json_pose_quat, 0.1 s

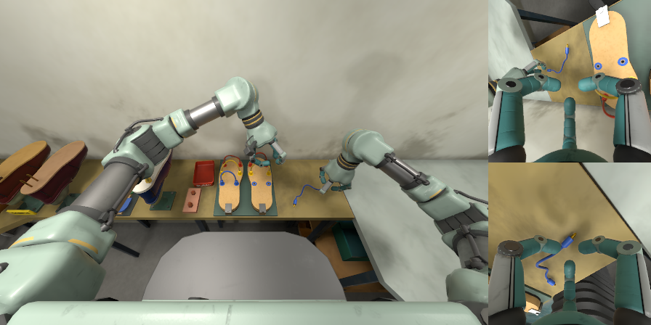R 449 -323 34, 2 4 -100, -98 -22 -2, 29, tips 0 -23 133, 19 11 132, -20 11 132. L 464 -103 172, -25 -47 -85, -19 88 -43, 29, tips 0 22 132, 20 -11 132, -19 -11 133. Base. Head 0 49. Camera 105 -2 581, 66 0 -75, 0 -100 0
{"right": {"position": [0.449, -0.323, 0.034], "rotation": [0.020, -0.780, 0.626, 0.006], "gripper": 0.029, "thumb": [0.000, -0.023, 0.133], "index": [0.019, 0.011, 0.132], "middle": [-0.020, 0.011, 0.132]}, "left": {"position": [0.464, -0.103, 0.172], "rotation": [0.145, 0.066, -0.960, 0.232], "gripper": 0.029, "thumb": [0.000, 0.022, 0.132], "index": [0.020, -0.011, 0.132], "middle": [-0.019, -0.011, 0.133]}, "base": [0.000, 0.000, 0.000], "head": [0.001, 0.849]}

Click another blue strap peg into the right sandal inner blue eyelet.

{"right": {"position": [0.448, -0.324, 0.016], "rotation": [0.002, -0.784, 0.621, 0.001], "gripper": 0.030, "index": [0.020, 0.012, 0.133], "middle": [-0.020, 0.011, 0.133]}, "left": {"position": [0.459, -0.103, 0.173], "rotation": [0.154, 0.085, -0.953, 0.248], "middle": [-0.019, -0.011, 0.132]}}
